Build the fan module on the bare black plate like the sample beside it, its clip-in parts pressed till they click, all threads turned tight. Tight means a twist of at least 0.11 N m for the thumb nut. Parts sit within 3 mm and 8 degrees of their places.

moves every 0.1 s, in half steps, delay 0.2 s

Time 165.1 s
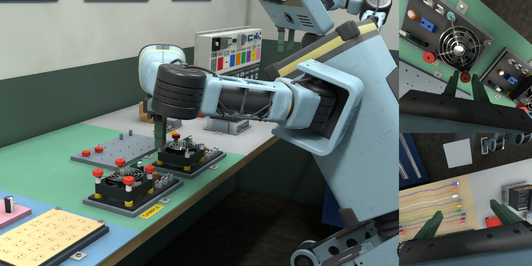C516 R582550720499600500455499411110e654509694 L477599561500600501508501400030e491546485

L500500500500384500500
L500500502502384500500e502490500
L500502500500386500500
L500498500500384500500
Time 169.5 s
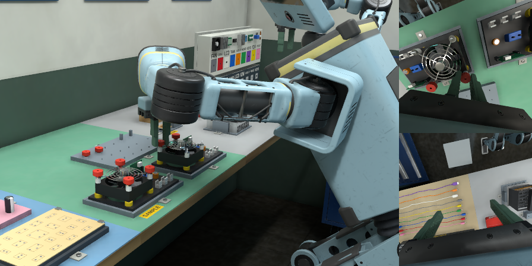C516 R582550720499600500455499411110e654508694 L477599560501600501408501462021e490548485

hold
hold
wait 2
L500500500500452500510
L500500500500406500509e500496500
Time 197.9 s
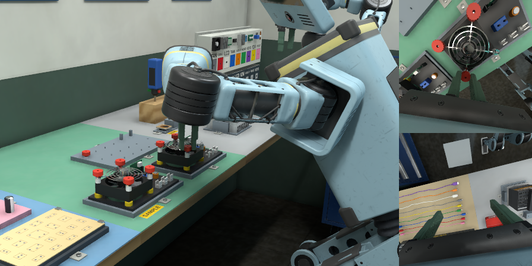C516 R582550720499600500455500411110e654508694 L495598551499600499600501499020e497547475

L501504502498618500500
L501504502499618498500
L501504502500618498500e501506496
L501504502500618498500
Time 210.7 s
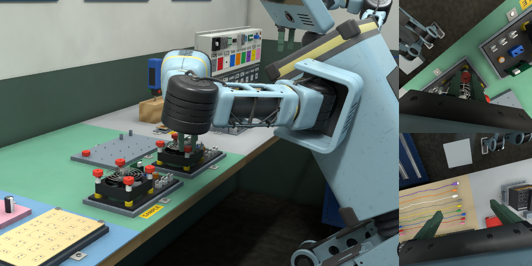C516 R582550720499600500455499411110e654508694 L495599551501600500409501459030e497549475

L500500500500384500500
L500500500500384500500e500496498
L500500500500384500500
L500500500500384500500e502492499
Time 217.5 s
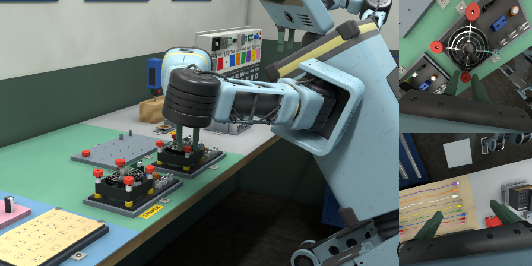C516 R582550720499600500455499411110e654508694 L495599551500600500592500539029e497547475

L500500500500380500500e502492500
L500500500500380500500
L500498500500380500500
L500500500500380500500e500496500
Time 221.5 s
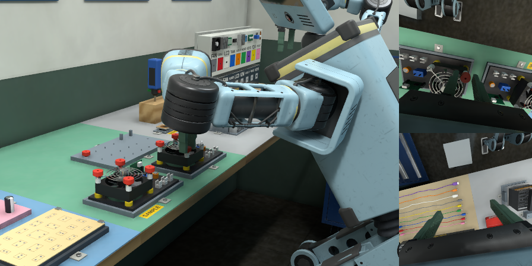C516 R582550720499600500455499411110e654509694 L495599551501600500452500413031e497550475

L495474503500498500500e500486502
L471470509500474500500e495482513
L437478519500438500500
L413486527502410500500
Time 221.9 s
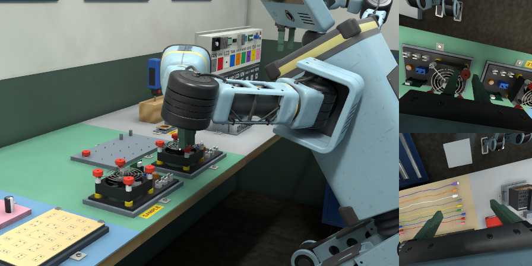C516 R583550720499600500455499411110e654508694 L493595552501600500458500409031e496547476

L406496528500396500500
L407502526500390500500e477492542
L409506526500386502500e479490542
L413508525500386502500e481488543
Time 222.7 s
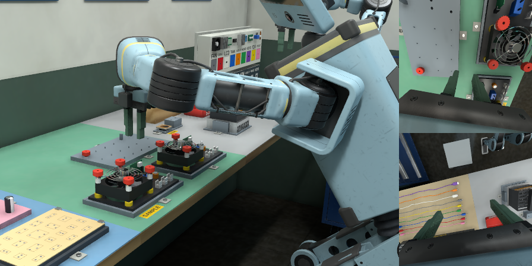C516 R582550720499600500455499411110e654508694 L455595563501600501591500459031e487544494

L413518527500386500500e481500567
L411522527500390502500e481504576
L407528526500394502500
L424530524500414502500
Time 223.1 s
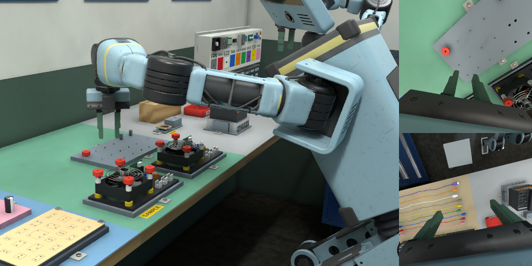C516 R582550720499600500455499411110e654508694 L436599569501600501592499540031e483545508

L450530516500444502500
L473526508500470502500
L487520501
L496514501
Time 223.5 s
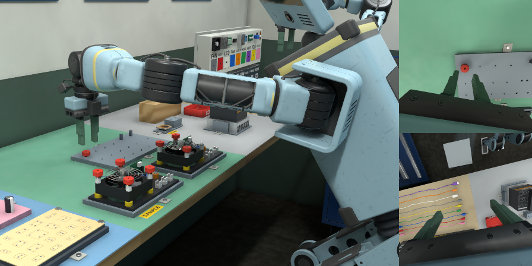C516 R582550720499600500455500411110e654508694 L425604572501600501564499577031e481548521

hold
hold
hold
hold
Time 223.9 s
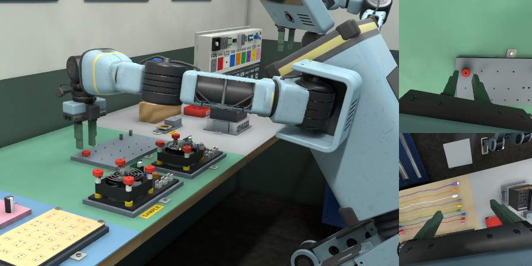C516 R582550720499600500455499411110e654508694 L424606572500600500564499577031e481549521

L500510500
L500518500
L500524500
L500524500
L500516500
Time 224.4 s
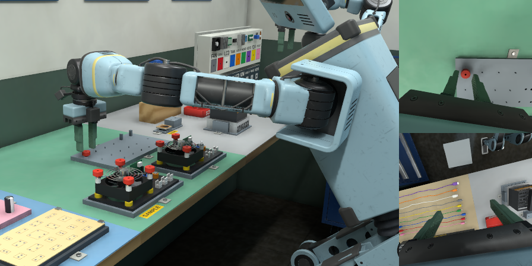C516 R582550720499600500455499411110e654508694 L424609572500600500564499577031e481551521

L500506500500500500469
hold
hold
hold
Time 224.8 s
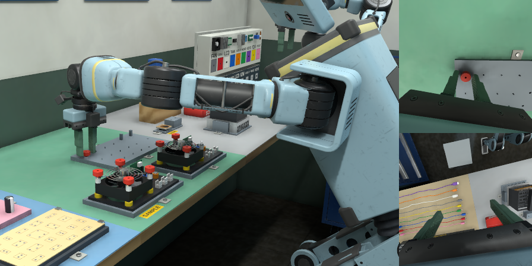C516 R582550720499600500455499411110e654508694 L424611572500600500564499577021e481552521

L500498500
L502486500
L510468501500494500500
L540454498500480500500
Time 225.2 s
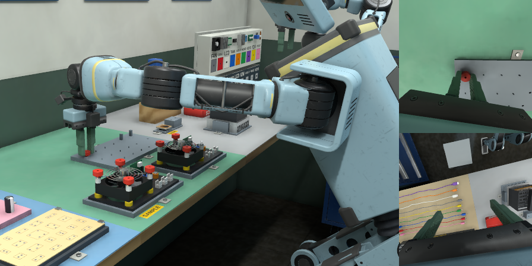C516 R582550720499600500455499411110e654508694 L424610573500600500564499577020e481551521

L571448497500464500500
L598450494500448500500e514464429
L617456495500438498500e518464430
L625464495500430498500e521468435
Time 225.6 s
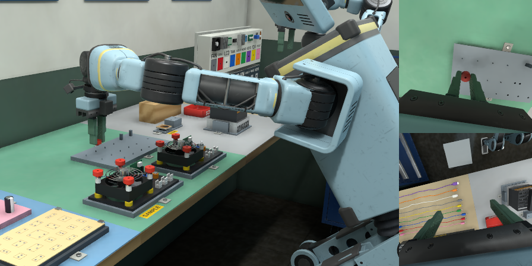C516 R582550720499600500455499411110e654508694 L438600572500600500543500590020e483545510

L627470495500426498500
L629476496500426498500
L629478496500426498500
L631482496500426498500e517474473
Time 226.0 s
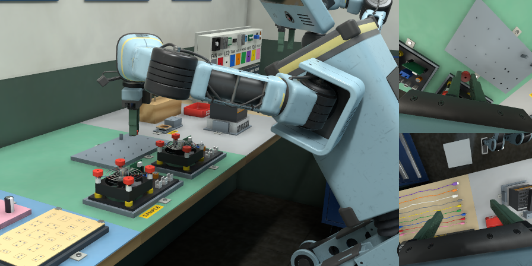C516 R582550720499600500455499411110e654508694 L465593571499600501492499600020e487539497

L631486496500428498500
L625494497499436498500
L613502496499446498500
L583510497500462498500
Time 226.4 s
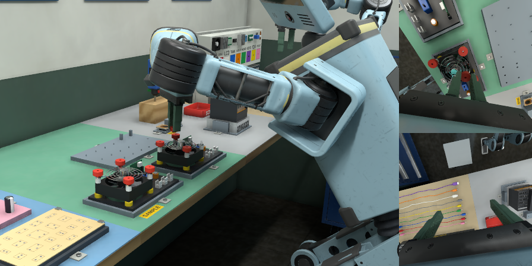C516 R582550720499600500455499411110e654508694 L492590570499600501444499583020e490534493

L550516498500478498500
L523518500e499498506
L510516502500498498500e499498504
L504510501
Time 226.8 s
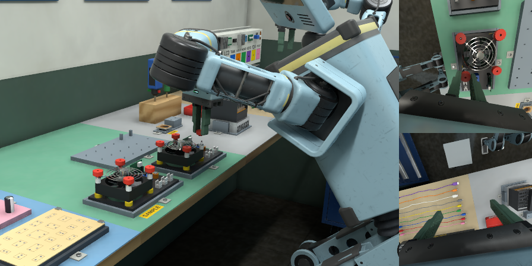C516 R582550720499600500455499411110e654508694 L504593569500600500429500571020e490533494

hold
hold
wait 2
L500504502
L500506502
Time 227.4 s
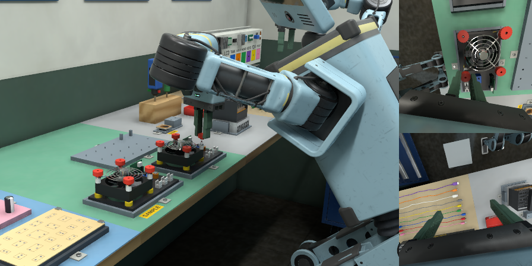C516 R582550720499600500455499411110e654508694 L505594569501600501429500571020e490533494

L500510500
L500512500500494500500
L500514500500468500500
L500514500500446500500
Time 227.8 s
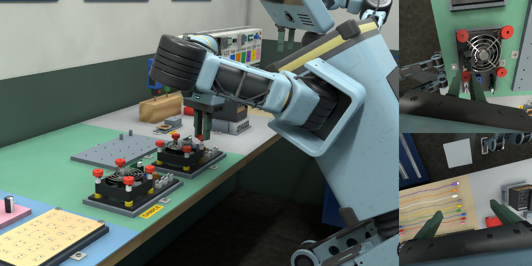C516 R582550720499600500455499411110e654508694 L505596569501600501428500569020e489534494

L500510500500460500500
L500506500500484500500
hold
hold
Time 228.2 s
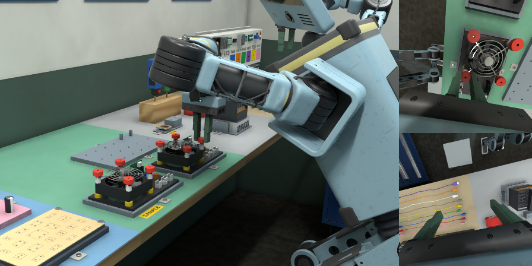C516 R583550720499600500455499411110e654508694 L505598570500600501413500550020e489534495

L500506498499546498505e500500502
L500506498499598498500
L500506500498620500500
L500506500498622500500
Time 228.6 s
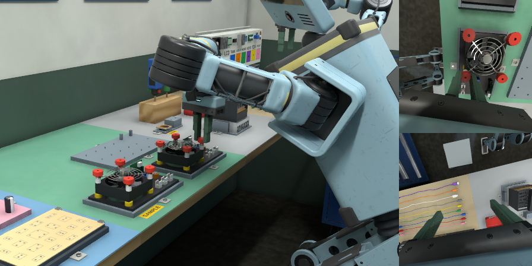C516 R582550720499600500455499411110e654508694 L505598570501600500434500575021e489534495

L500506500498624500500e495512503
L500506500500624498500
L500506500500624498500e498512501
L500506500498624500500
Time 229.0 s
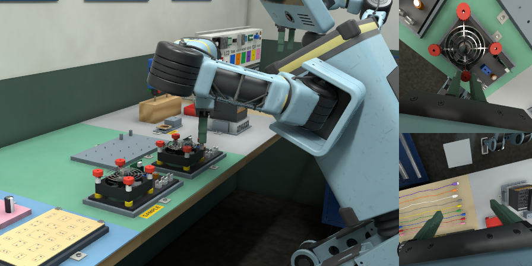C516 R582550720499600500455499411110e654508694 L505598569500600499517501599021e488537495

L500506502498624500500
L501506502498624500500e496510501
L501506502500624498500
L501506502500624498500
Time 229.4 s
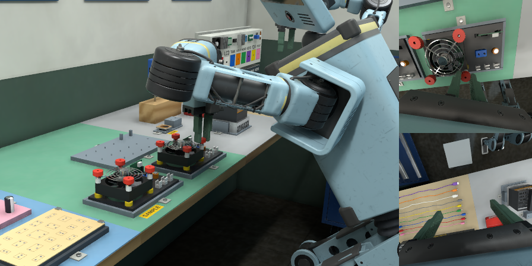C516 R582550719499600500455499411110e654508694 L505598569499600499588501548021e487540496

L501506502500624498500e498512500
L501506502498624500500
L503506503498620500500
L504506501500618498500e499512496
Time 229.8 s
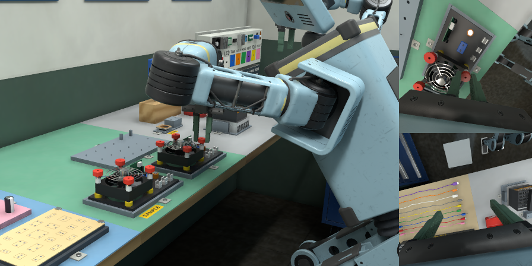C516 R582550719499600500455500411110e654508694 L504598569499600499592501462021e487542495

L504506501500618498500
L502504500500618500500
L502504500498620500500e498512501
L502504500498618500500
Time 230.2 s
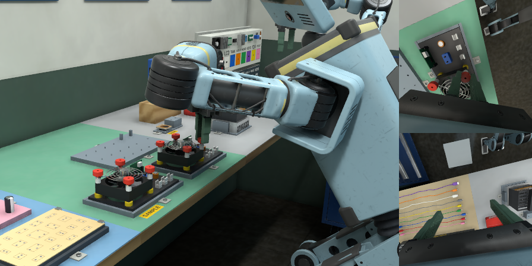C516 R582550720499600500455499411110e654508694 L505598569499600500532501405020e487544495

L502504500499618498500
L502504500499618498500e499510498
L502504500499618498500
L502504500498618500500
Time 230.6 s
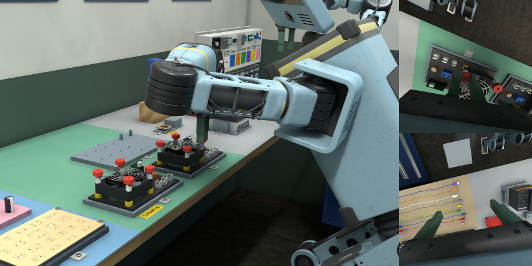C516 R582550720499600500455499411110e654508694 L505598569499600501449501414020e486547495

L502504500498618500500e496510501
L501504502498618500500
L501504502498596500500
L501504502500552498500e500502502
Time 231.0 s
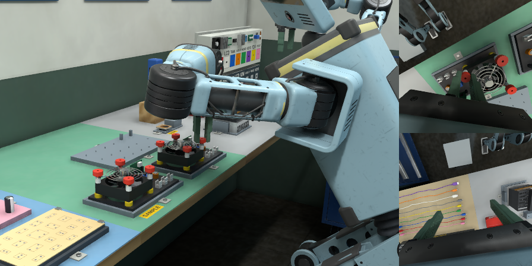C516 R582550720499600500455499411110e654508694 L504598569500600501402500482020e486549495

L501504502500518498500
hold
hold
L501504502500452500510
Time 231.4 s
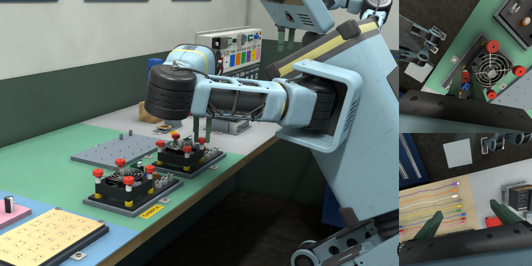C516 R582550720499600500455499411110e654508694 L504598569500600501400500504020e486549495

L501504502500402498500
L500504500500382498500e505490497
L500500500500378500500
L500498500500378500500
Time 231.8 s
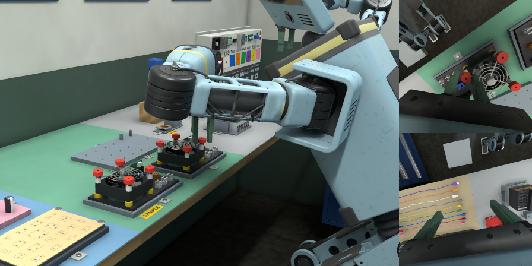C516 R582550720499600500455499411110e654508694 L505599570501600501413501450030e486548495

L500500500500378500500e501492496
L499500498500378498500
L500500500500378500500e501488494
L500500500500380500500
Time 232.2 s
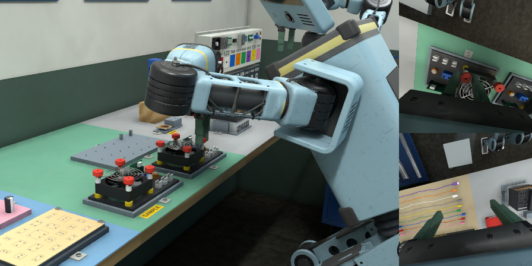C516 R582550720499600500455499411110e654508694 L505599569501600501485501401030e486546495

L500500500500380500500e502488499
L500500500500378500500
L500500500500378500500e502486499
L500500500500380500500
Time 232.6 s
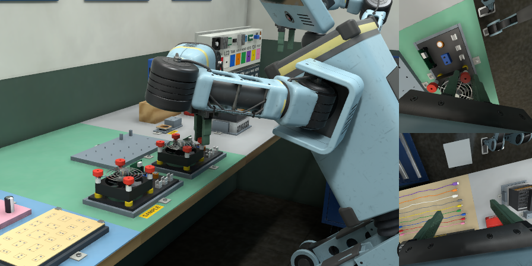C516 R582550720499600500455499411110e654508694 L505599569500600500568500427030e487544495

L500500500500378500500
L500500500500378500500e502488499
L500500500500380500500
L500500500500380500500
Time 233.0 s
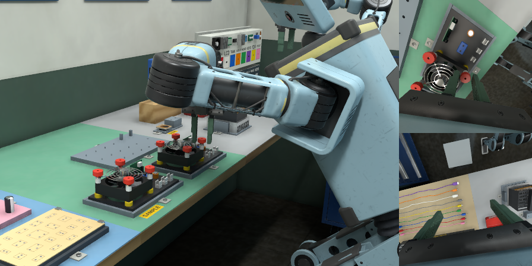C516 R582550720499600500455499411110e654508694 L505599569501600500600499508030e487542495

L500500500500378500500e502488499
L500500500500378500500
L500500500500378500500e504484501
L500500500500380500500
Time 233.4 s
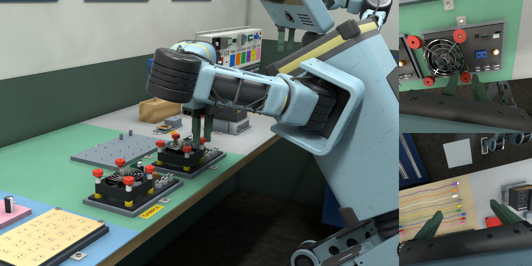C516 R582550720499600500455499411110e654508694 L505599569501600500556499583030e488539495

L500500500500380500500
L500500500500378500500e504486501
L500500500500394500486
L500500500500478502500
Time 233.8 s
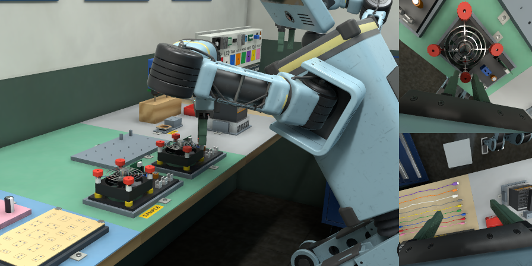C516 R582550720499600500455499411110e654508694 L505599569501600500471500596030e489537495

L500500500500568500500
L500500500500614500500e498510500
L500500500500622500500
L500500500500622500500
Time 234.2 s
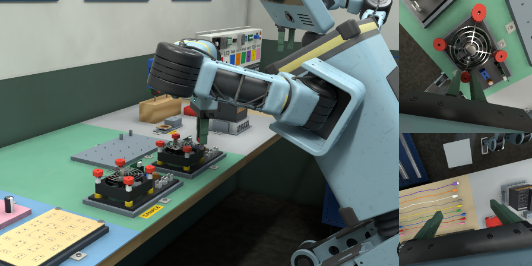C516 R582550720499600500455499411110e654508694 L505599569501600501496499600021e488537495

L500500500500620500500e498508500
L500500500500620500500
L500500500500622500500
L500500500500622500500e498508500
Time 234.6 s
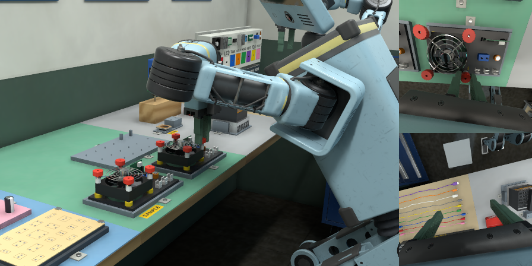C516 R582550720499600500455499411110e654508694 L505599569501600501575499566021e488540494

L500500500500622500500
L500500500500622502500
L500500500500620500500e498508500
L500500500500620500500
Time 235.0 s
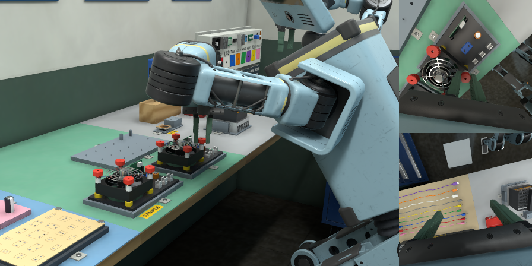C516 R582550720499600500455499411110e654508694 L505599569501600501598500481021e487542495

L500500500500622500500
L500500500500622500500e498512501
L500500500500622500500
L500500500500620500500e499506504
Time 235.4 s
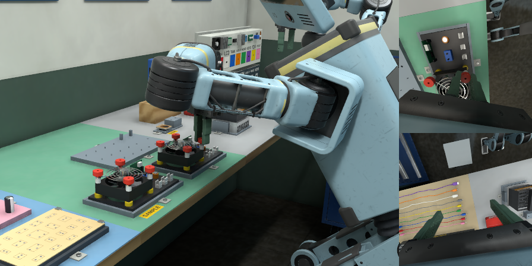C516 R582550720499600500455499411110e654508694 L505599569501600500547500412021e487545495

L500500500500620500500
L500500500500622500500
L500500500500622500500e498510500
L500500500500622500500
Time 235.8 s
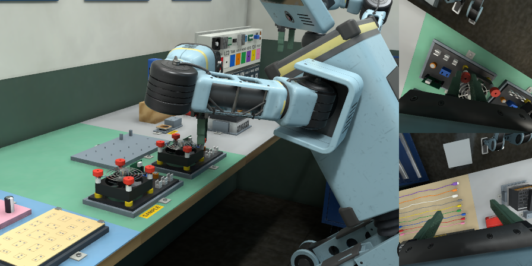C516 R582550720499600500455499411110e654508694 L505599569501600500461501408021e486547495

L500500500500622500500e500504502
L500500500500620500500
L500500500500612500500
L500500500500572500500
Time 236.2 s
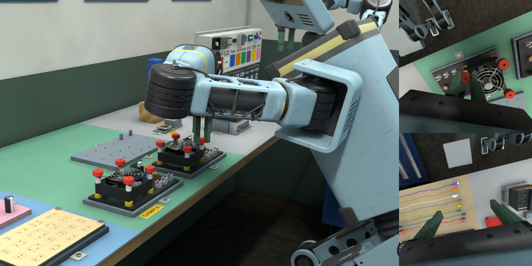C516 R582550720499600500455499411110e654508694 L504599569501600500404501473021e486548495

L500500500500528500500
hold
hold
L500500500500450500510e500488498
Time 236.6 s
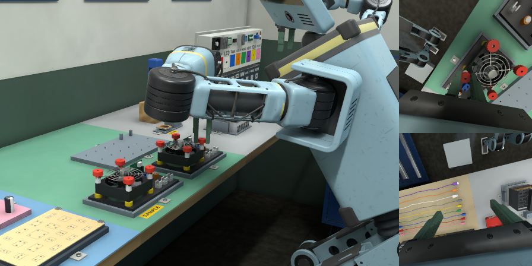C516 R582550720499600500455499411110e654508694 L504599569501600500400501505021e486550495

L500500500500400500509
L500500500500380500500
L500500500500378500500e502490499
L500500500500378500500
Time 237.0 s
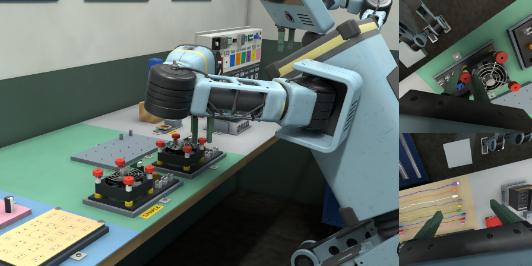C516 R582550720499600500455499411110e654508694 L504599569501600500413501450030e486548495

L500498500500378500500e502488499
L502500500500378500500
L500500500500380500500e502488499
L500502500500380500500
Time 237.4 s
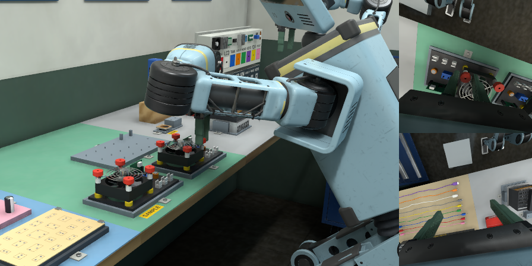C516 R582550720499600500455500411110e654508694 L505599569501600500486500401030e486546495

L500500500502378500500e503490495
L500500500502378500500
L500498500500378500500e502490500
L500500500500378500500
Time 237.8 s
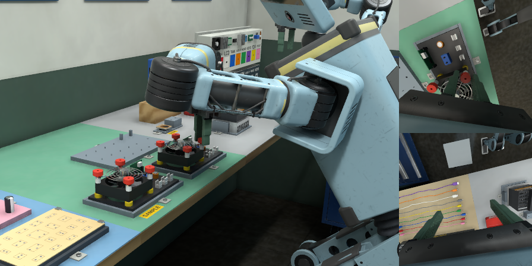C516 R582550720499600500455499411110e654508694 L505599569500600501568500427030e487544494

L500500500500380500500e502488499
L500500500500380500500
L500500500500378500500e504482501
L500500500500378500500
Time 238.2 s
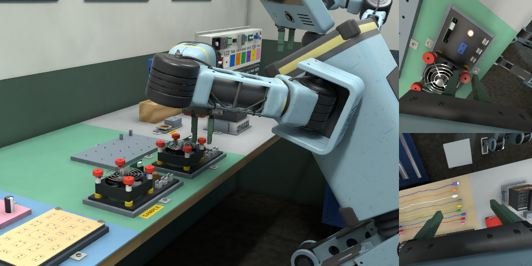C516 R582550720499600500455499411110e654508694 L505599569500600500600500507030e487542495

L500498500500380500500
L500500500500380500500e502490500
L500500500500378500500
L500500500500378500500e504484501
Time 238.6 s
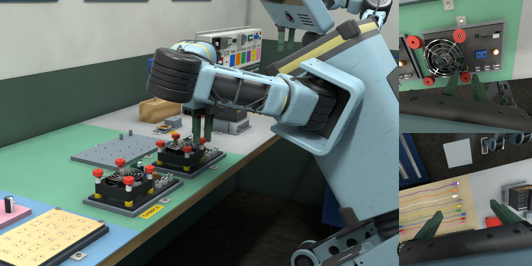C516 R582550720499600500455499411110e654508694 L505599569500600500557499582030e488539495

L500500500500378500500
L500500500500380500500
L500500500500396500486
L500500500500478500500e502494500
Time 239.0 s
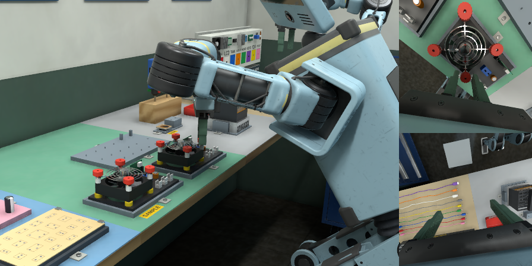C516 R582550720499600500455499411110e654508694 L505599569501600500471500596030e488537495

L500500500500568500500
L500500500500612500500
L500500500500620500500e498508500
L500500500500622500500
